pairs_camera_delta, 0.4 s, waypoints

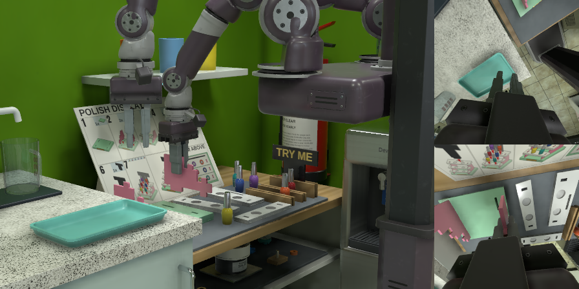R -95 60 1638, 1 98 20, 64 -16 75, 10. L -151 -8 1251, 0 98 19, 100 -2 8, 19. Base. Camera 493, 0 -98 -19

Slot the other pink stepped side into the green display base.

R: position x=-20 y=+32 z=-7 rotation rx=-0.4 ry=-0.3 rz=+0.7 grip=-10 | L: position x=+1 y=+0 z=+0 | base forward=+0 left=+0 turn_left=+0.0
